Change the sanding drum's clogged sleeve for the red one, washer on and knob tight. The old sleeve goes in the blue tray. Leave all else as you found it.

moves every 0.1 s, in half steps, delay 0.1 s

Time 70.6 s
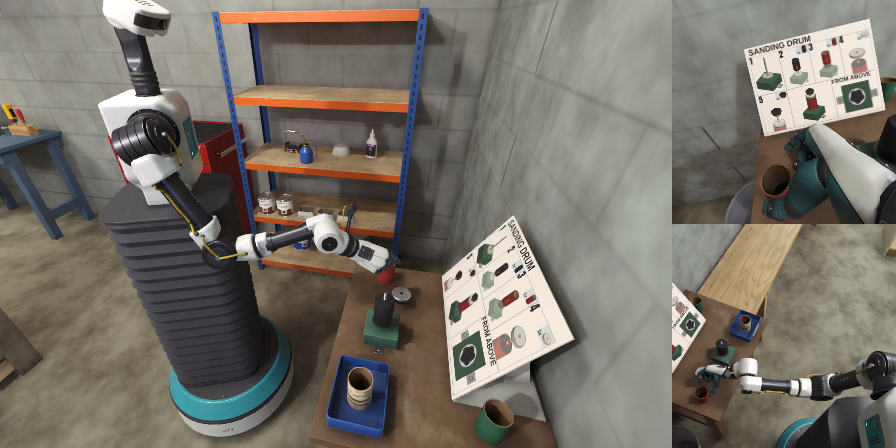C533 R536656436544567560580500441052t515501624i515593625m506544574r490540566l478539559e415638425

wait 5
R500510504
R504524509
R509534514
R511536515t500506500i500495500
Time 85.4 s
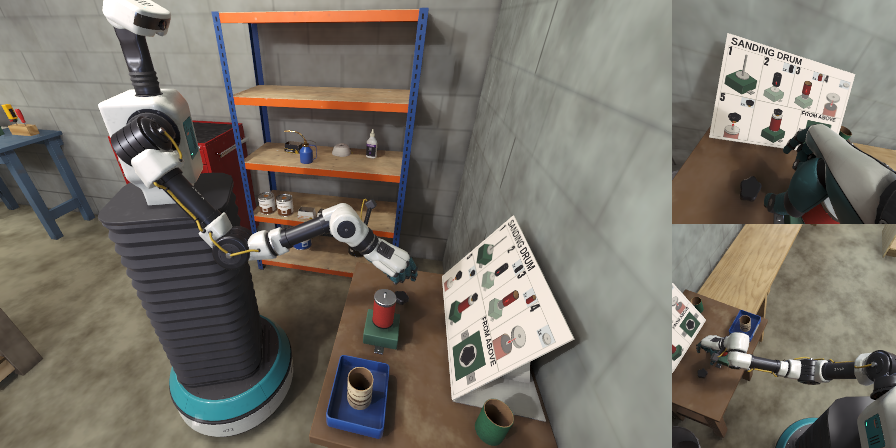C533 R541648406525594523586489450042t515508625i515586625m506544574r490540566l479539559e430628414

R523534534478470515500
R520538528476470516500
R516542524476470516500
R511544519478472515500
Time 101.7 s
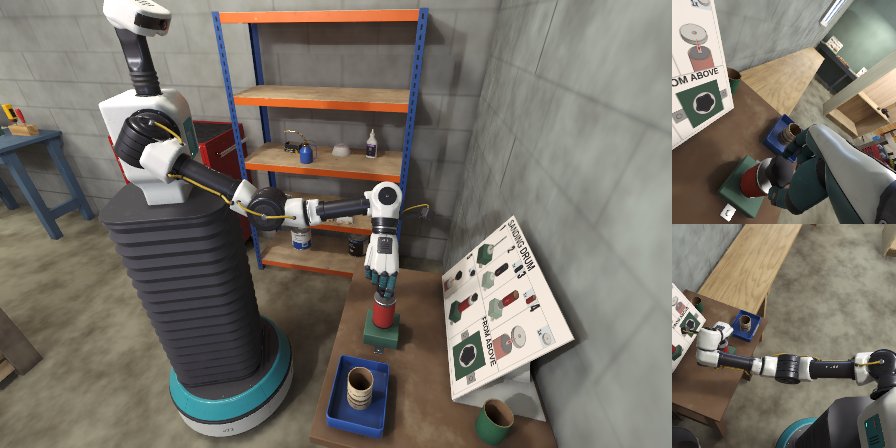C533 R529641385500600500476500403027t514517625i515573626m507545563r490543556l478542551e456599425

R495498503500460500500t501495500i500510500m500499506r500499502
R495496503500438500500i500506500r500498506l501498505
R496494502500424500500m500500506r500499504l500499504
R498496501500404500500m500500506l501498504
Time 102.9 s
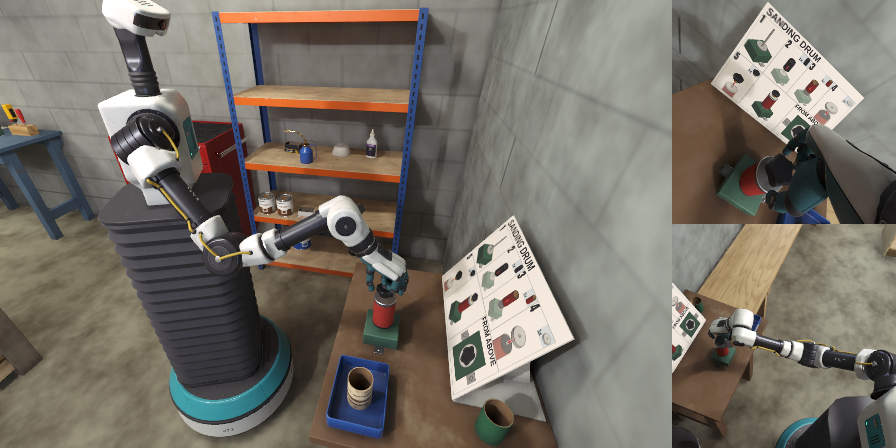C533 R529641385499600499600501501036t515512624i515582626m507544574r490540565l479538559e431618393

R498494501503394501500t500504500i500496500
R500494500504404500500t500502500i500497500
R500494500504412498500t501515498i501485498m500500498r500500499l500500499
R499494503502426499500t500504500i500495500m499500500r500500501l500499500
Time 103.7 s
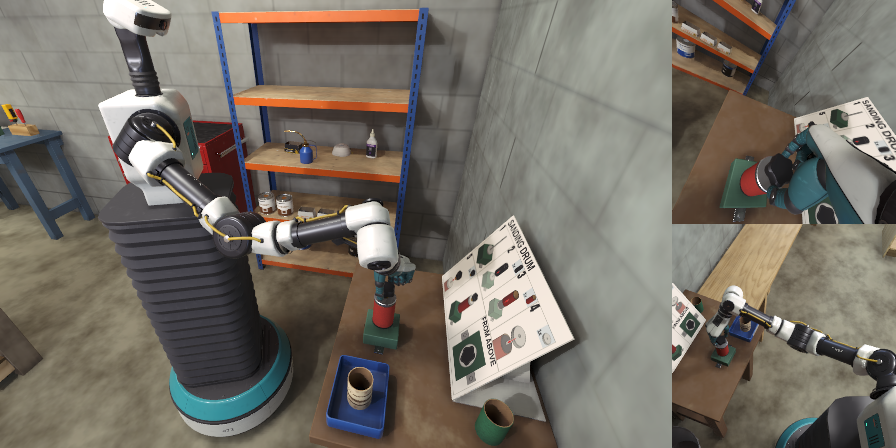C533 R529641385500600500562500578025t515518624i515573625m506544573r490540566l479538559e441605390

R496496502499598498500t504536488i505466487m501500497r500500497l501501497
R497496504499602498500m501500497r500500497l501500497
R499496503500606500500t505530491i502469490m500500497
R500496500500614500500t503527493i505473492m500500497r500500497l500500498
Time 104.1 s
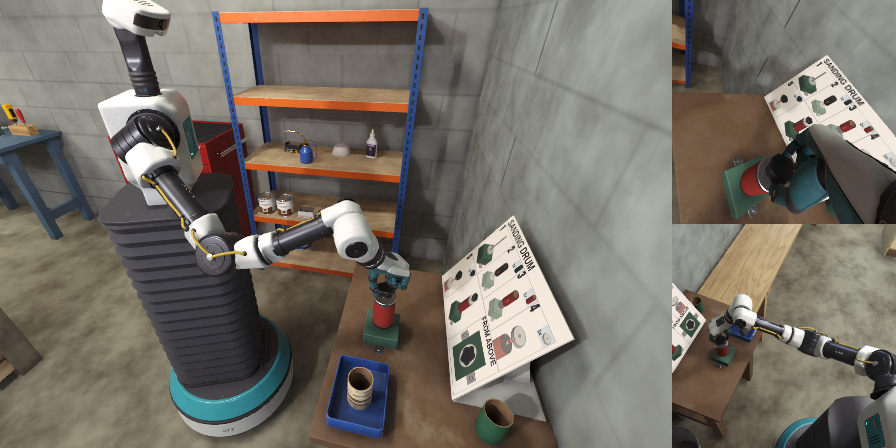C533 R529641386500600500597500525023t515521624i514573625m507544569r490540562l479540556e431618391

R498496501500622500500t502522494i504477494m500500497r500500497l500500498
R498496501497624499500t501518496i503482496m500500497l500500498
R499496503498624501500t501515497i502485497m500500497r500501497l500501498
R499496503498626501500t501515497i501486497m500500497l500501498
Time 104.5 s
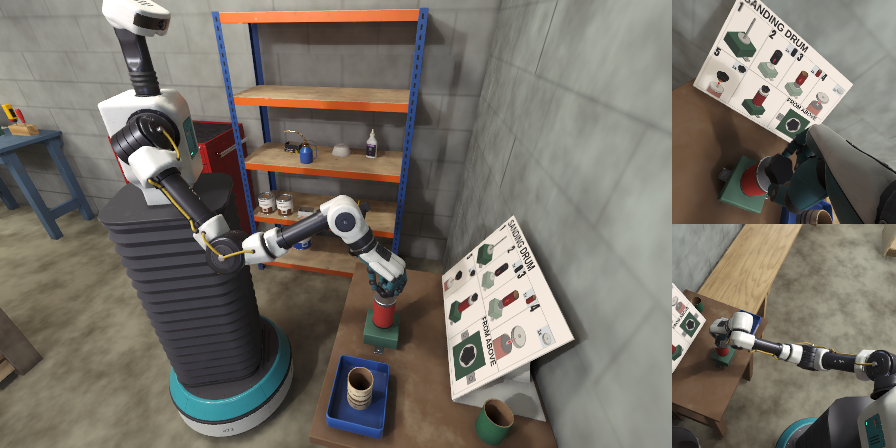C533 R529641385500600501590500457024t516519624i515573625m507544566r491540559l479540554e433623404

R498496501498624501500i501485497m500501498
R498496501498616501500t502519496i501483496r499501499l500501499
R498496501498608501500t502516497i501486497
R496496502499592503500t501506499i501496499r500501500
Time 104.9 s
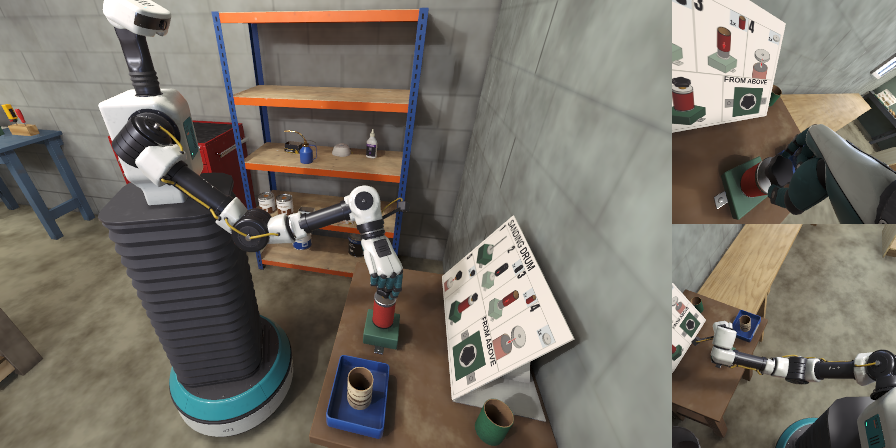C533 R529641385501600501521500402025t514519624i515572625m506545563r490542557l479541551e448612422

R496494502499578503500t501499500i501502500m500499501r501499500l500499501
R496496502501562502500t501497500i501504500
R496496502500520500500t501495500i500505500
R495496503500472500500t500493500i499508500m500499505r499500503l500500502
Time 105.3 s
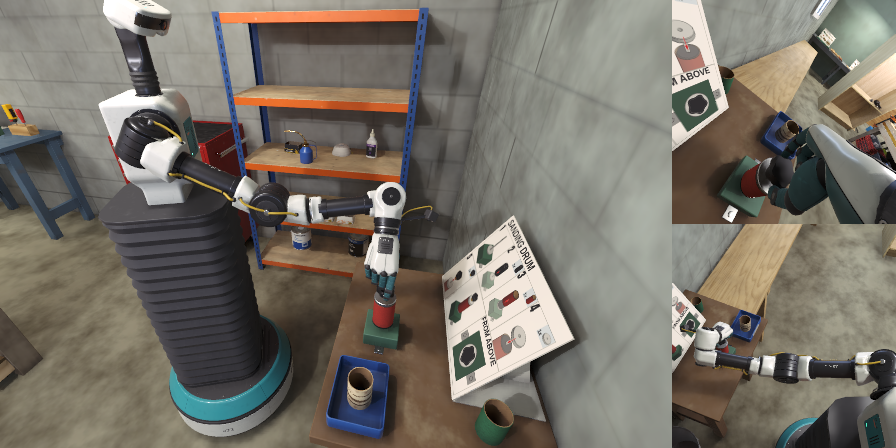C533 R529641385500600500475500403027t515517624i516574625m506544564r491541557l478540552e456600425

R495496503500442500500t500495500m500500506r499499504l501499505
R495494503500430500500t500498500m500500506r499501505
R496496502500414500500i500501500m500501506r500500505l500500503
R498498501500396500500r500500504l500500502
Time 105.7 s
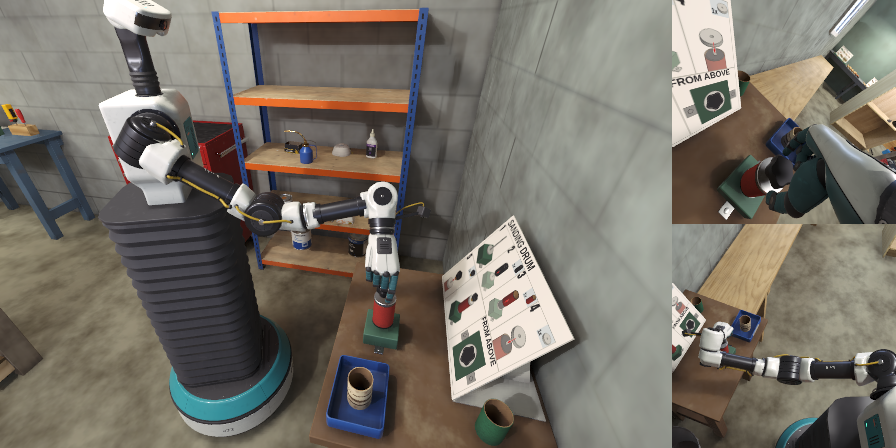C533 R529641386500600500504500400036t515511624i515582625m506543569r490540561l479539556e450610423

R498498501500384500500r500499503l500500502
R498496501500378500500r500500502
R496496502500378500500m500500501
R496494502500374500500r500500501l500500501
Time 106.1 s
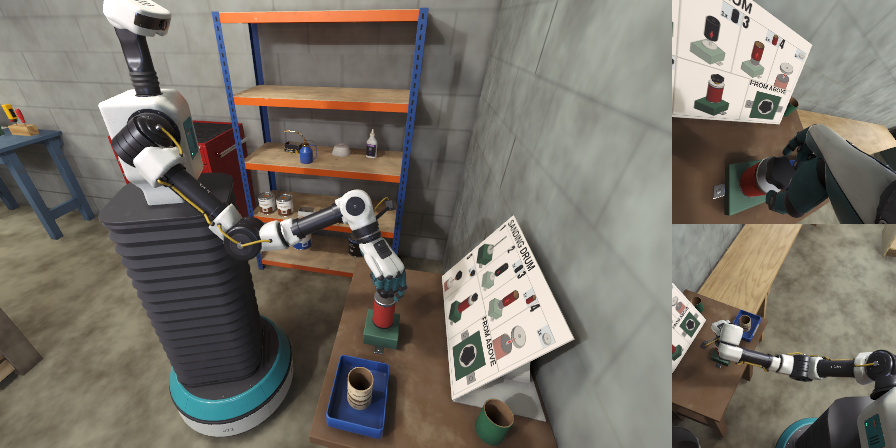C533 R529641385499600500577501436036t515511624i515582625m506544574r490540565l478539559e435623408

R496496502502376499500
R498494501502382499500
R499496503504388498500
R499494503504394498500
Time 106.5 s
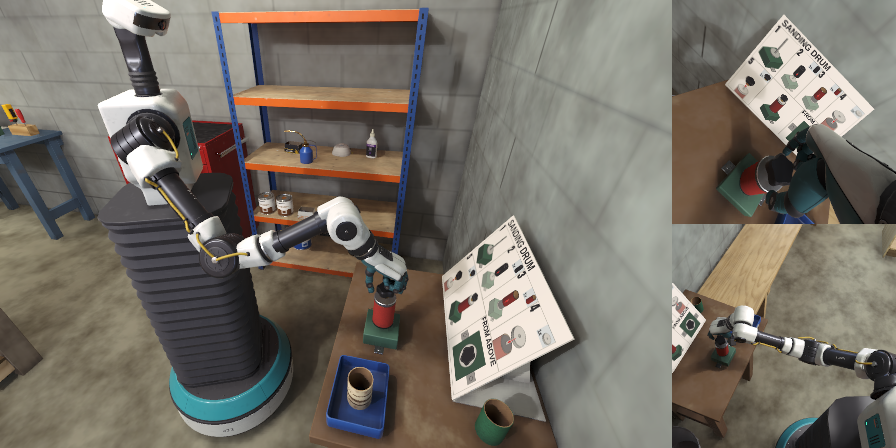C533 R529641385499600499600501504036t515511624i515582625m506544574r490540566l478539559e431619394

R498494501503400501500t500511500i500489500
R498494501503408501500t501510500i501490500m500500499r500500499l501500499
R498496501503416501500t500503500i500496500m499500500r500500501l501500500
R497496504502446499500t500499500i500502500r500500501
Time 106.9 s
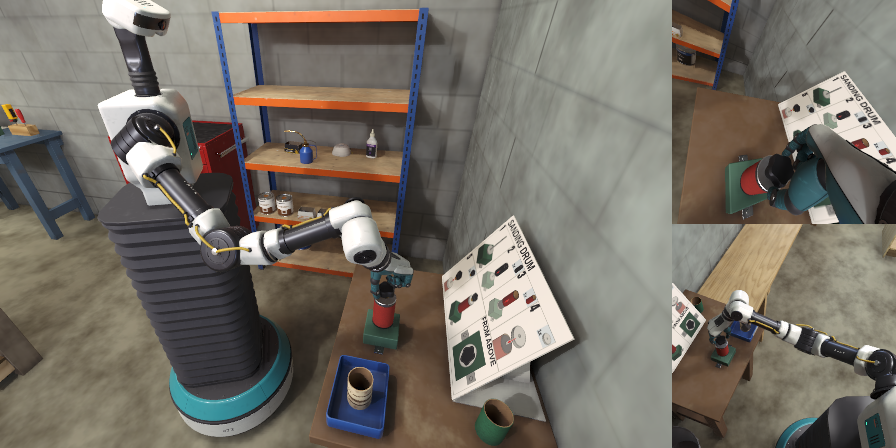C533 R529641385499600500570501572026t516519624i515575625m506544574r490540566l479539559e442605391

R497494504502482499500t499514497i501485497m500500499r500500499l500500499
R496496502500502500500t502531492i504470491m501500497r500500497l500500497
Rt503541486i505461485
Rt503537487i505464486m500500497r500500497l501500497
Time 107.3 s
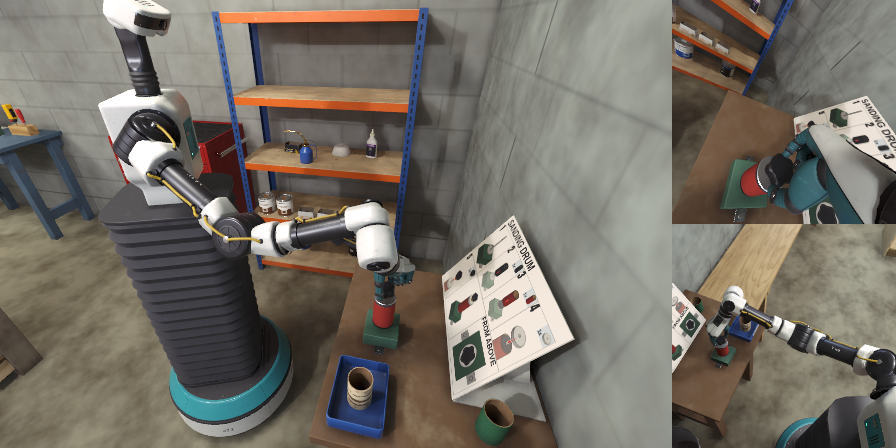C533 R529641385499600500559500581024t516520624i516573625m506544572r490540564l479539557e444603391

Rt503536488i504466487m500500497r500500497
Rt503533490i502469489m500500497l501501498
R498494501499514498500t502528492i505474492m500500497r500500497l500500498
R497496499499546498500t501523495i504479495m500500497l500500498
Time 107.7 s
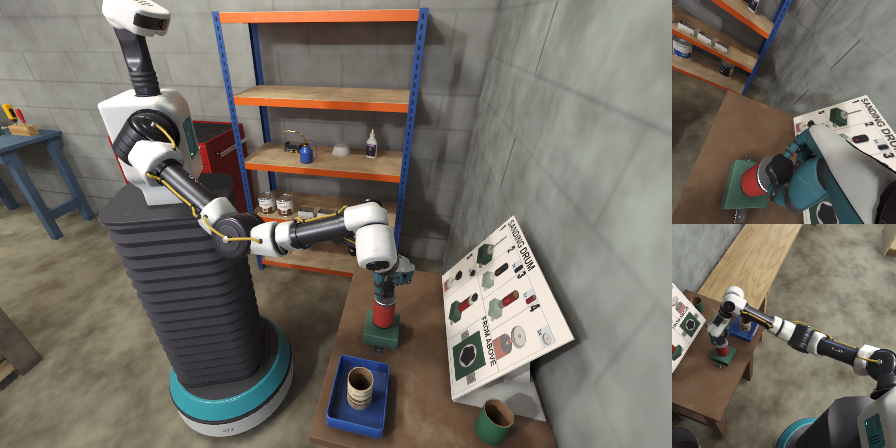C533 R529641386499600500559500581023t516520624i514572625m507544569r490540561l479540555e443603391

R497496499499576498500t500518496i503483497m500500497r500500497l500500498
R496496502500594500500t500515497i502486497m500500497r500501497l500501498
R498496501500600500500t500513497i501486497m500500497
R499496503500608500500m500501498l500501499
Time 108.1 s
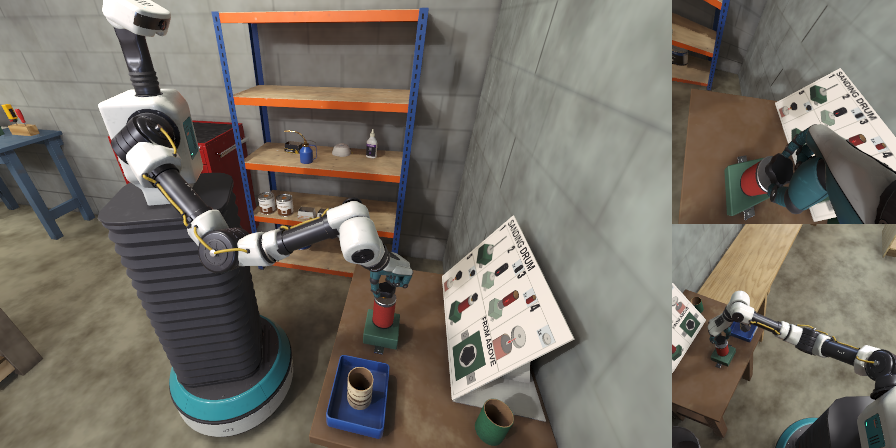C533 R529641385499600500591501542024t515520624i516573625m507544565r490540558l479540552e432615389

R499496503499616498500t501517497i501483496r499501499l500501499
R498496501497620499500t502522495i502480495m500501499
R498496501498624501500t502524494i502478494r500501499
R498496501498626501500r500502499
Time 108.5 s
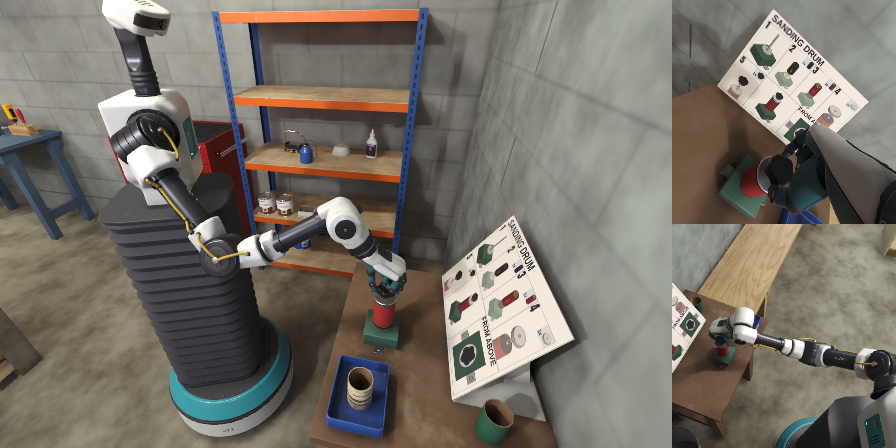C533 R529641386500600501597500476025t515519624i516572625m507545563r490541557l478541551e431622399

R498496501498626501500i502479495
R496496502498624501500t502523495i503480495
R496496502499616503500
R498496501499608503500t501516497i501486497
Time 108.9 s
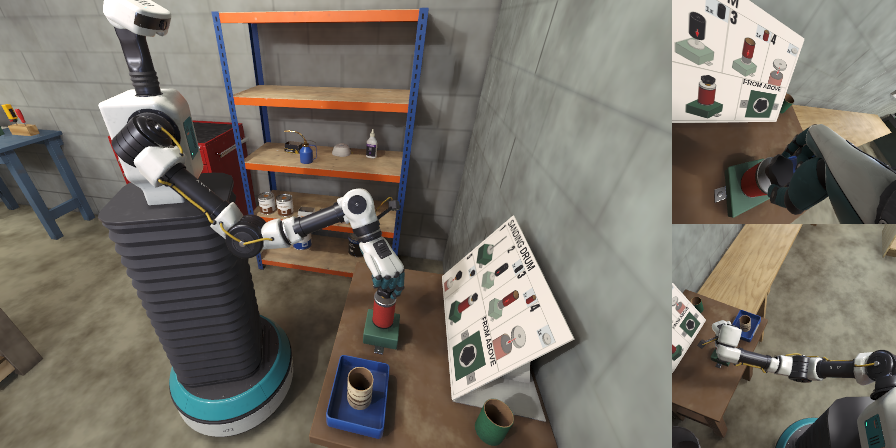C533 R529641386501600501538500408024t515519624i516572625m507545563r490543556l478542551e444616420

R496494502499592503500t501506499i500495499
R496496502498576501500t501499500i499501500
R496496502500560500500t501497500i499503500
R496496502500520500500t501495500i500505500
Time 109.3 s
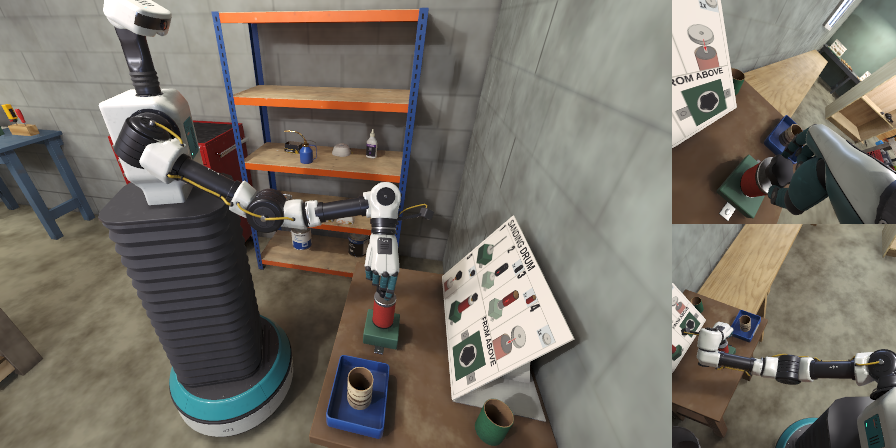C533 R529641385500600500480500402027t515517624i516573625m507545563r490543556l478542551e456600425

R496494502500476500500t501492500i500509500m500499505r500498504l500500503
R495496503500444500500t500495500m500499506r500499503l500499503
R496494502500434500500t500498500m500500506r500498507l501498506
R496498502500416500500i500501500m500500506l500499503
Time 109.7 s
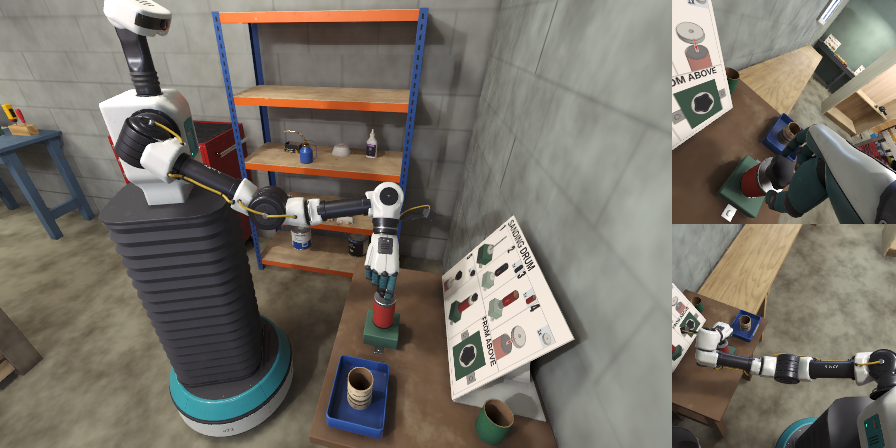C533 R529641385500600500496500400037t515511624i515582625m507544567r490542559l478541554e450609423

R498498501500398500500m500500505r500500504l500500503
R496498502500382500500m500499504r500500502l500500502
R496494500500378500500r500500502
R496494502500376500500m500500501
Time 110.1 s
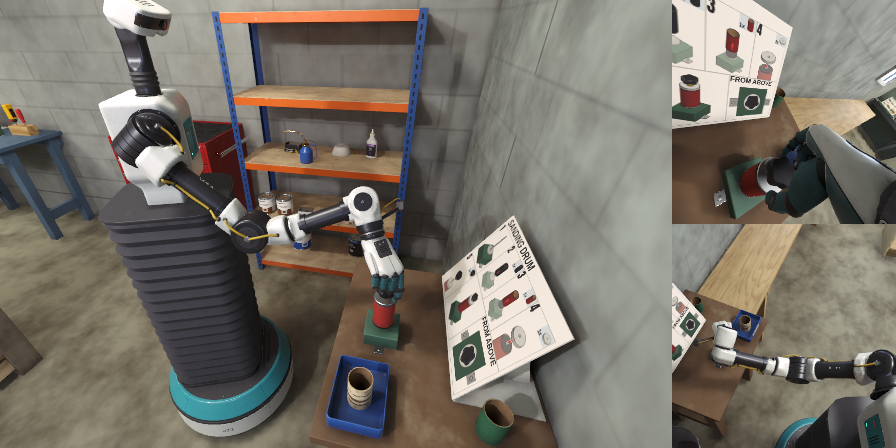C533 R529641385499600500561500421037t515511624i515582625m507544573r490541564l478540558e437622412

R498494501502376499500r500500502l500500501
R499496503502380499500
R499496503502382499500
R499496503504386498500l501499501
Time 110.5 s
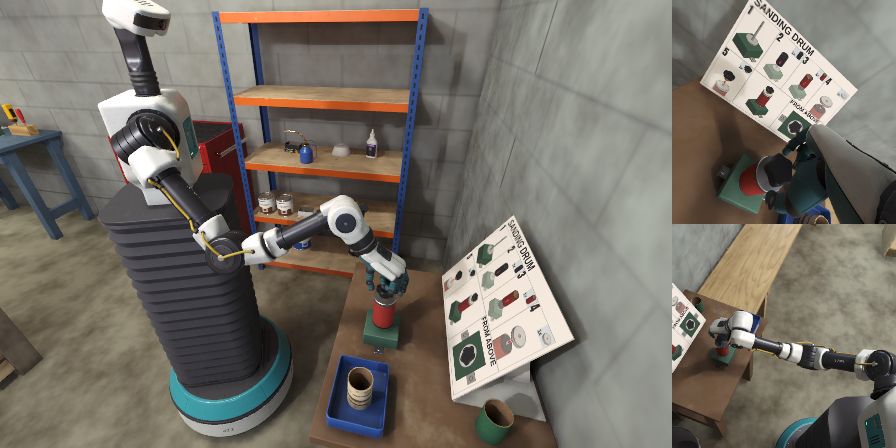C533 R529641385499600499600501492037t515511624i515582625m507544574r490541566l478540559e431620395

R498494501504392498500
R498494501504400498500t500511500i500489500
R498494501503406501500t500508500i500492500r500500499l500500499
R498494501503414501500t500502500i500498500l500501500
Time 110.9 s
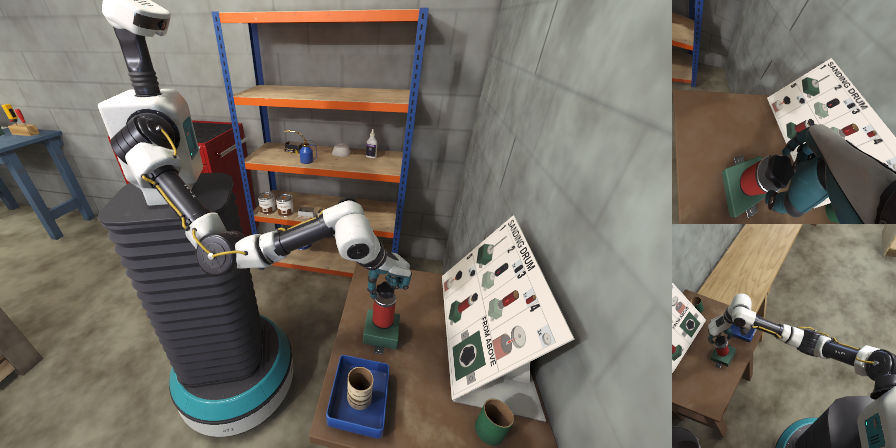C533 R529641385500600499580501560029t515516624i515577626m507544574r490541566l479539560e438609389

R497494504502442499500t500503500i499500500
R495494504502480499500t500512498i501487498m500500499l500500499
R495498503498528501500t502528493i503471492m500500497r500500497l500500498
R496496502500564500500t504540486i506462485
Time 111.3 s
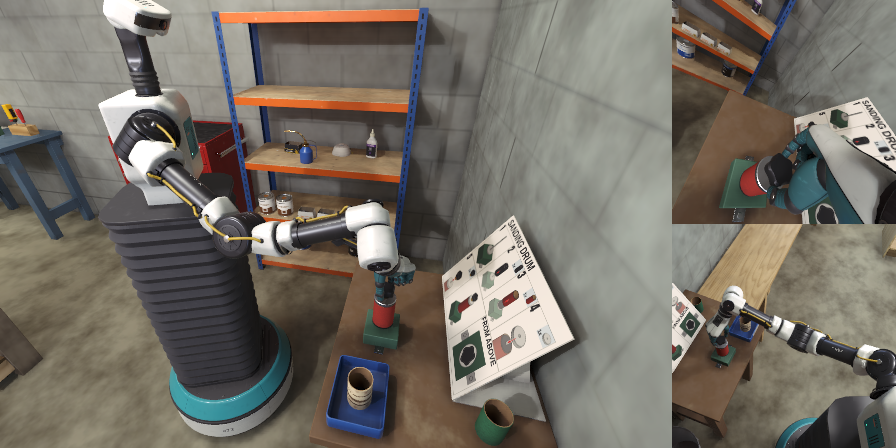C533 R529641385500600500559500581025t515518624i515574625m507544573r490541565l479540559e442604391

R496496502499586498500t504536488i505466487m500500497r500500497l501500497
R496496502499596498500t504534489i506467488m500500497r500500497
R497496504500604500500t503529492i505471491m500500497l501501498
R498496505500612500500t503525493i500474492m500500497r500500497l500500498
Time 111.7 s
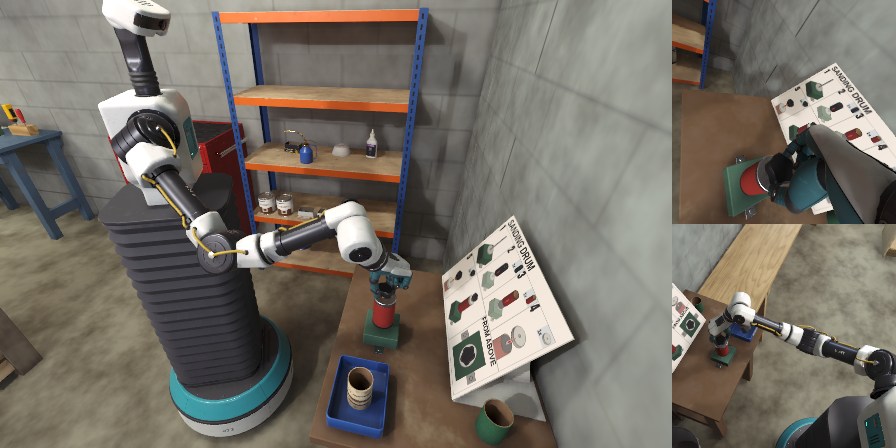C533 R529641384500600499594500535022t512521624i525572626m507544569r490540561l479540556e431616390

R497496508500616500500t510524494m500500497l500500498
R499496503498624501500t510523494i498477493m500500497r500501497l500500498
R499496503498624501500t507520496i501481496m500500497l500501498
R499496503498626501500t503517497i502485497m500500497r500501498l500501498
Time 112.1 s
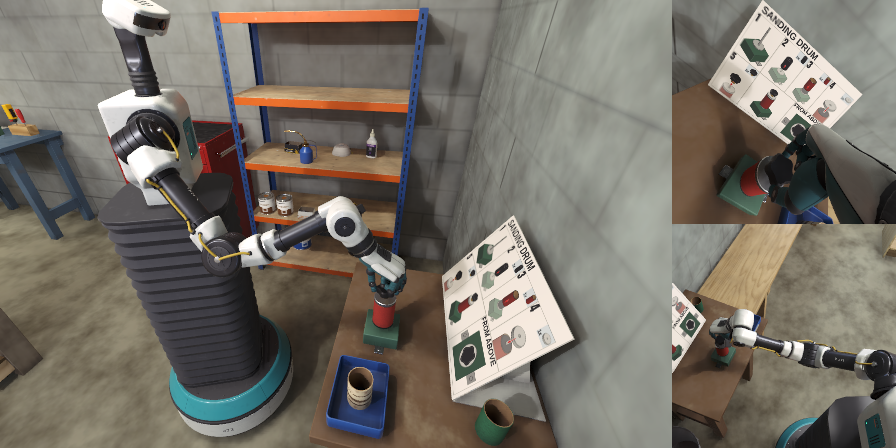C533 R529641385500600501595500468024t516519624i515572625m507544566r490540559l479540554e431622401

R500496504498626501500t501515497i502487497m500501498r499501498
R502496504498622501500t500514498i502488498l500501499
R502496504498614501500m500501499r499501499l500501499
R499496503498602501500t501509499i501493499
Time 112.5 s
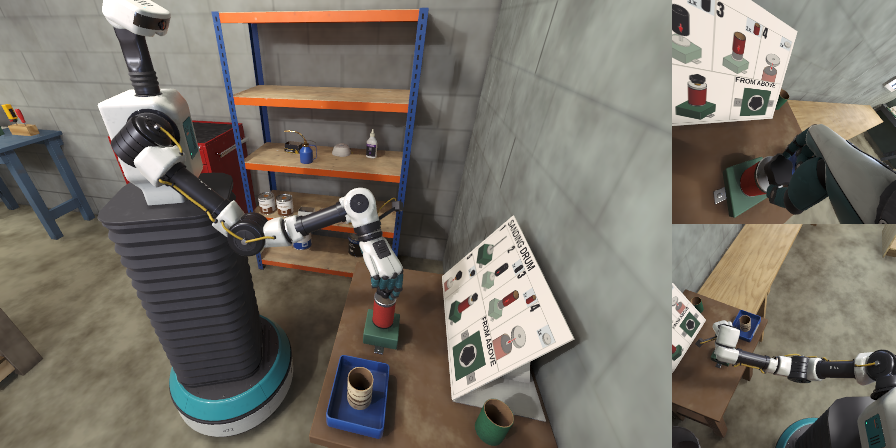C533 R529641385500600501540501408025t516518624i515572625m507545563r490542557l478541552e442618418

R498496501498584501500t502501500i500499500m500499500r501500500l500499500
R499496503499570503500t503498500i500502500r501499501
R498496501499548503500t503497500i500504500
R497494504501504502500t501493500i500509500m500500503r500499502l501500501
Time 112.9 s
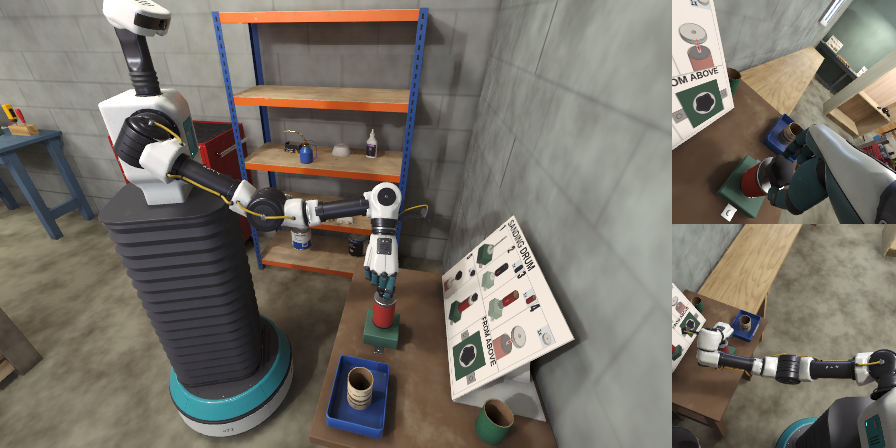C533 R529641385501600500477500403028t516516625i515574625m507544563r491541557l478541551e456599425

R495496503500462500500t499495500i500508500m500500506r500499504l501498503
R493494503500440500500t499497500m500500507r500499504l501499505
R494496501500426500500t499500500m500500506r500500506l500499503
R498496501500408500500t499501500m500500505l500500502
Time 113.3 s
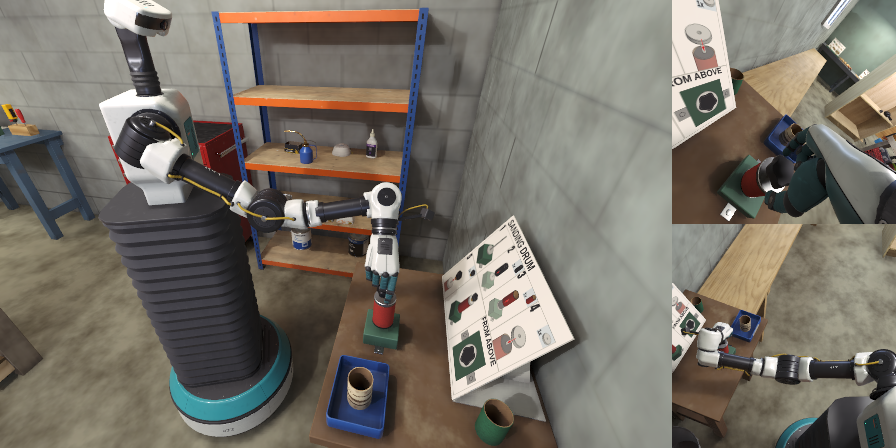C533 R529641385500600500495500400037t516511625i515582625m507544568r491540560l479539554e451607424

R498498501500390500500r499501503l500500502
R496496502500382500500m500500502r499500502
R496496502500378500500l500500502
R498496501500376500500m500500501l500500502
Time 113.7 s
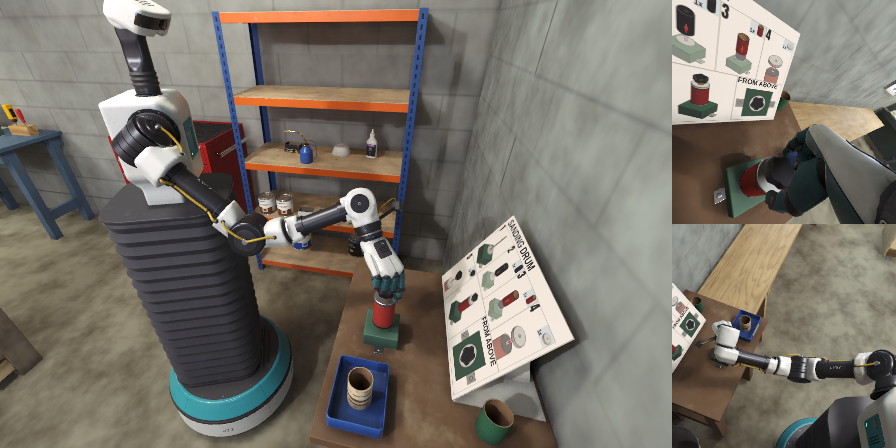C533 R529641385499600500568501426036t515512625i515582625m507544573r490541565l478539557e436622410

R499494503502378499500r500500501
R499494503502380499500
R499494503502382499500
R498496501502388499500
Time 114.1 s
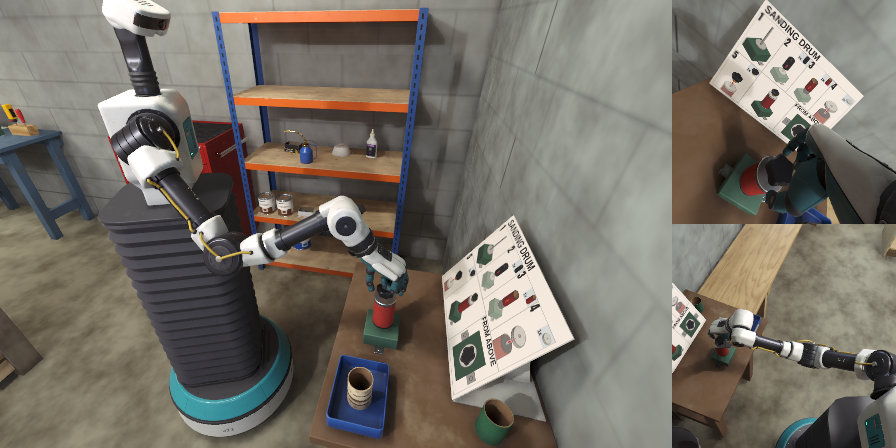C533 R529641385499600499599501490036t515512625i515582625m507544574r490540566l478539559e431621397

R498494501504394498500t500503500i500496500
R498494501504404500500t500504500i500494500
R498494501503410501500t501513499i502486499m500500499r500500498l501500499
R499496503503422501500t500504500i500495500m499500500r500499500l501500500
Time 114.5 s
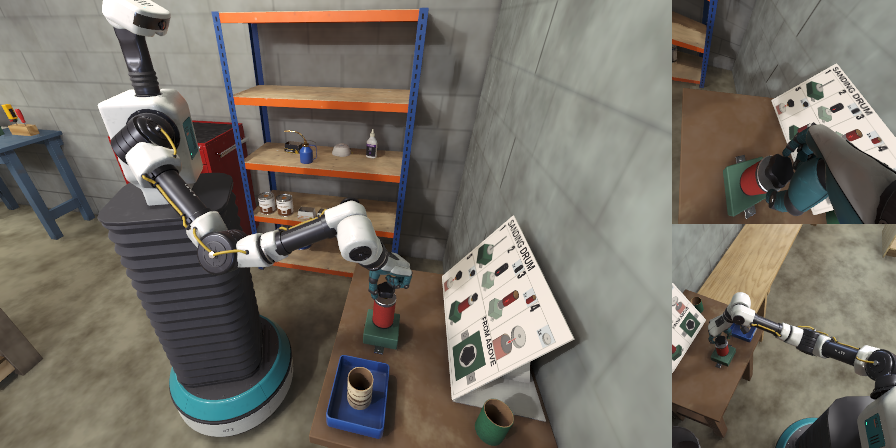C533 R529641385500600499577501564031t515514625i515578625m507544574r490540566l478539559e439607390

R497496504t500504500i500501500
R495496504500490500500t499512498i501487498m500500499r500500499
Rt501529493i503472492m500500497r500500497l500500498
Rt504540486i506462485
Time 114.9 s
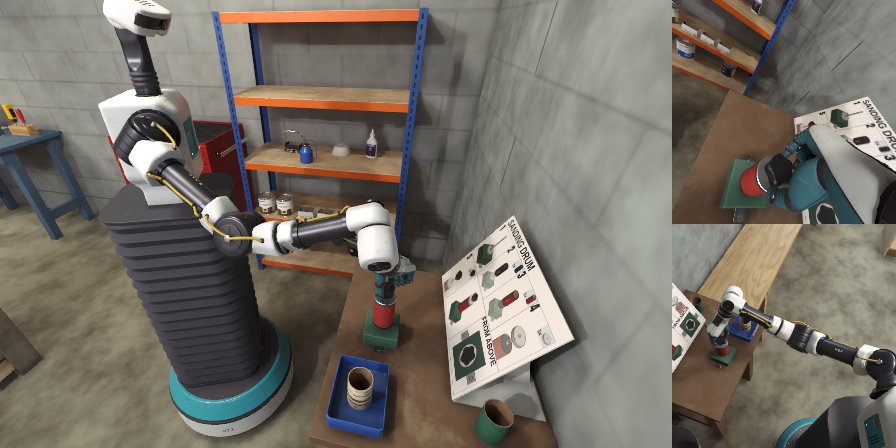C533 R529641385500600500558500581025t515518624i515573625m506544573r490540565l479539559e443603392

R496494502500502500500t504533489i505468488m500500497r500500497l501500497
Rt504527493i505473492m500500497r500500497
R496494502t503519496i503481496m500500497l501501498
Rt502513497i501486497m500500497r500500497l500500498
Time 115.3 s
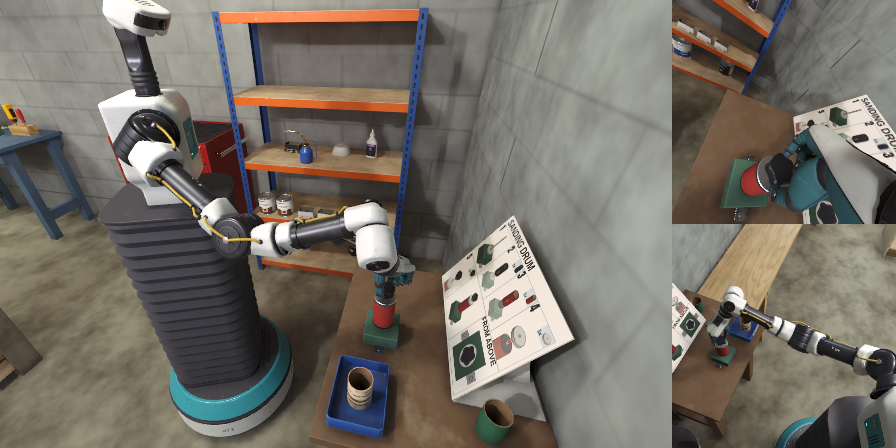C533 R529641385500600500559500581023t515520624i516572625m506544569r490540562l479539556e443603391

R495496503500522500500t501510498i500490498m500500497l500500498
R496496502500556500500t502508499i501491499m500500497r500501497l500500498
R496496502499582498500t502511499i501489498m500500497l500501498
R496496502499594498500r500501498l500501498
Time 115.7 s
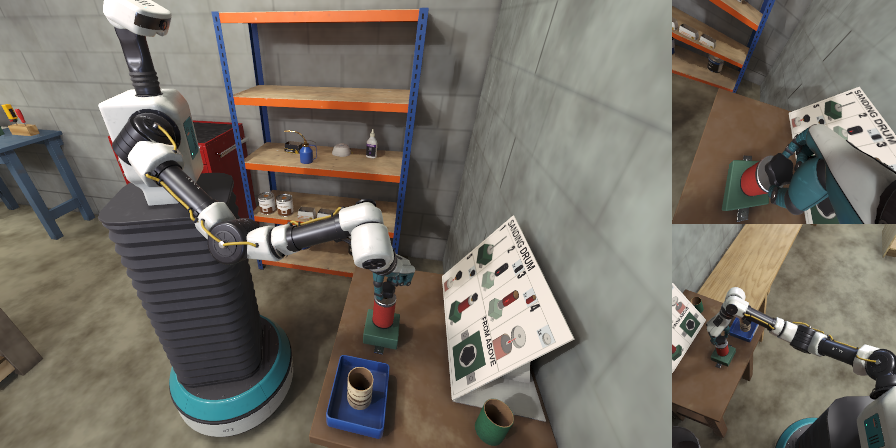C533 R529641385499600500571501570025t515519624i515573625m506544566r490540559l479540554e439607390

R497496504500602500500t502513498i501486497m500501498r500501498
R497496504500612500500t502514497i502484496l500501499
R497496504500620500500t502516497i502483496r500501499l500501499
R499496503500622500500t502517496i502483496r500502499
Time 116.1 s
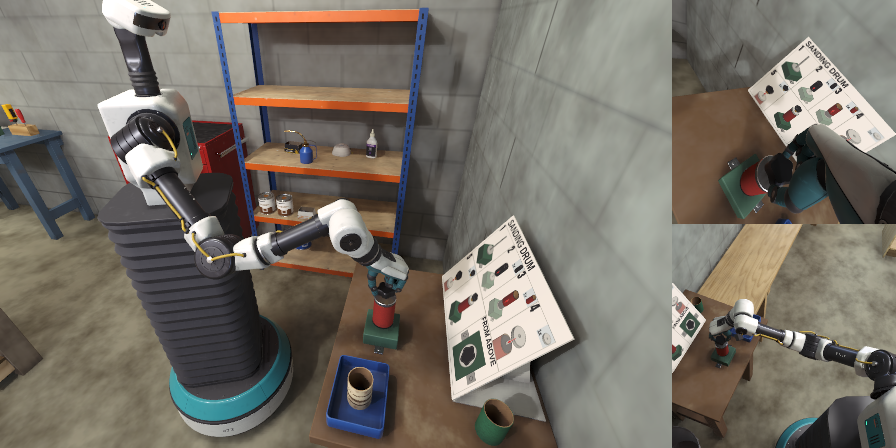C533 R529641385499600500599501510025t515519625i515573625m506545563r490541557l478541552e430618392

R499496503500624500500t502519496i502481496
R499496503498624501500
R499496503498624501500i502482496
R499496503498622501500t502519496i502483496
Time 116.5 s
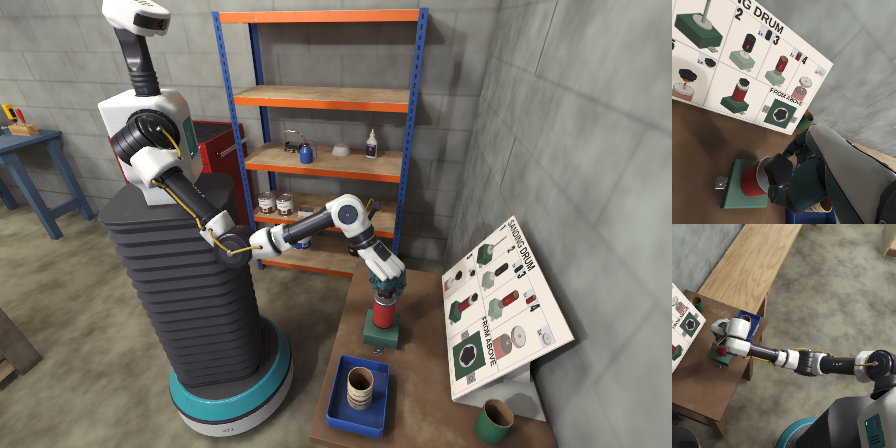C533 R529641385500600501568501426025t515518624i515572625m506545563r490543556l478542551e439621414

R499496503499616503500t502518497i502485497
R499494503499604503500t502510498i502491498
R499494503499588503500t501502500i500498500
R499496503498570501500t501498500i500502500
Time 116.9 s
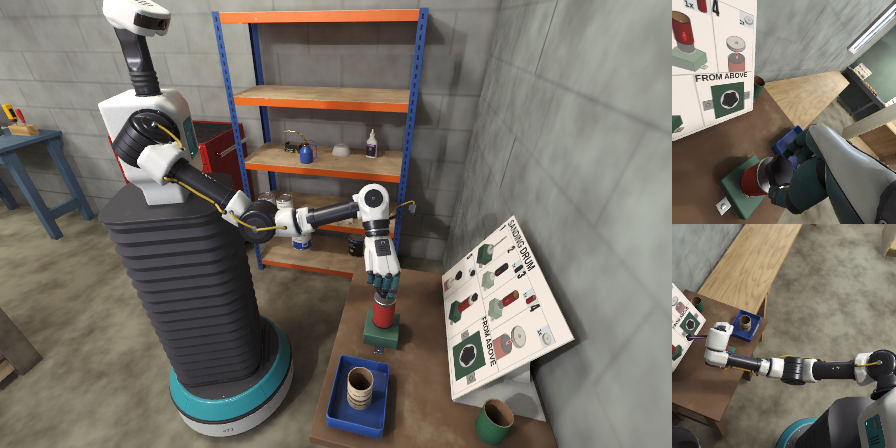C533 R529641385501600501507501400025t514518624i515572625m506545563r490543556l478542551e449611423

R499496503500550500500t502497500i500504500
R499496503501506502500t502493500i500509500m500500502r500499501l500499501
R496494502501464502500t502493500i501509500m500499505r500499502
R492496502501442502500t500497500i500506500m500500506r500498506l501498505
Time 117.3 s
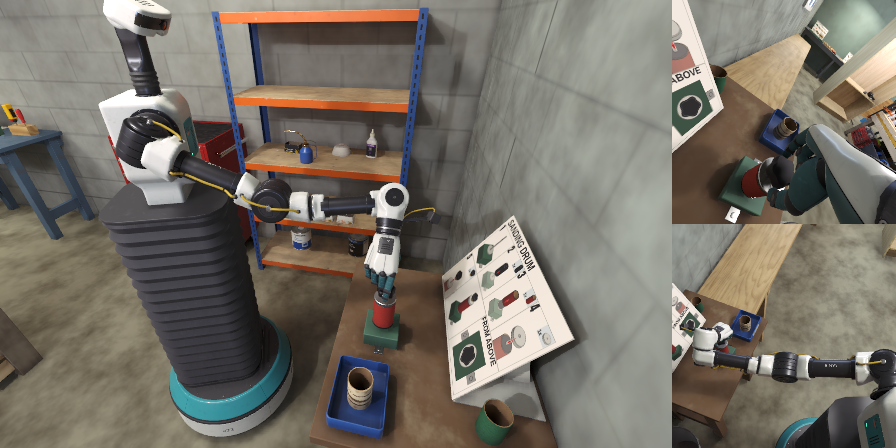C533 R529641385500600500478500402034t515512624i515578626m506545564r490542556l478541551e454603425

R492496502500430500500m500500506r500499504l501499504
R496496502500410500500t500502500m500500506l501498504
R498496501500392500500m500499505r500498503l500499504
R498496501500382500500r500498503l500500504
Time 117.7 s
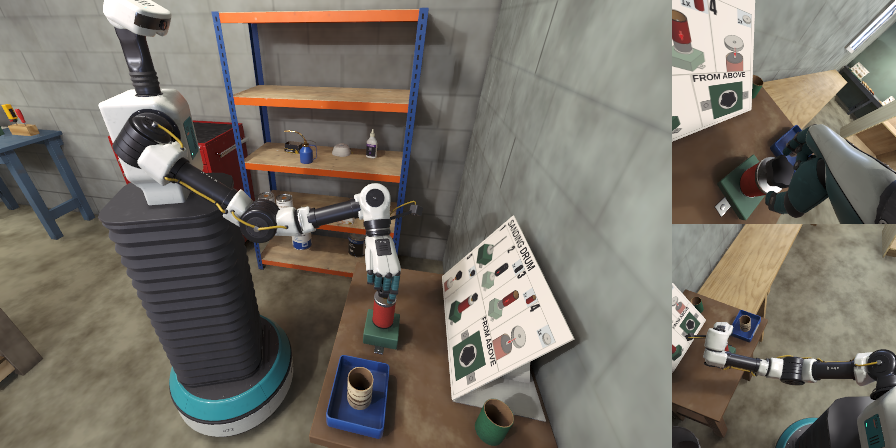C533 R529641385500600500531500405037t515511624i515582625m506544572r490541561l479539556e443618418

R498496501500378500500r500499503
R499496503500376500500
R499496503502376499500r500501501
R497496504502378499500r500501501
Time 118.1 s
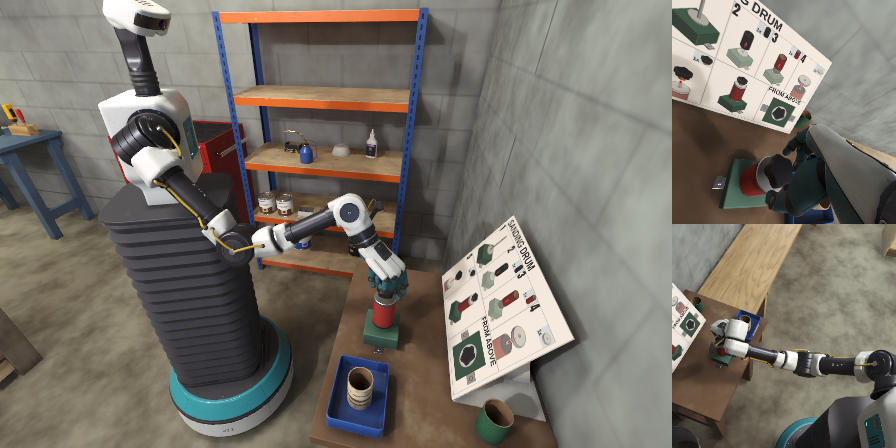C533 R529641385499600499591501458036t515512624i515582625m506543574r491539564l478539559e432622402

R496494502504382498500r500501501
R498494501504388498500
R498494501504394498500t500502500i500498500
R499494503503400501500t500507500i500492500
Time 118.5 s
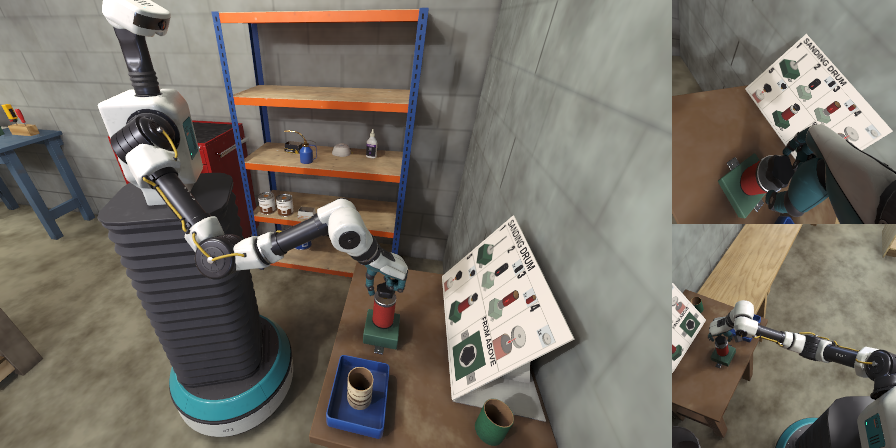C533 R529641385500600499597501525036t515512624i515582625m506543574r491540565l479539560e431617391

R498494501503410501500t500512499i501488499m500500499r499500499l500500499
R499494503503420501500t500504500i501495500m500500501r499500501l501500500
R497496504502452499500t500499500i500499500r500500501
R495496504500492500500t501512498i502484497m500500499r500500499l500500499
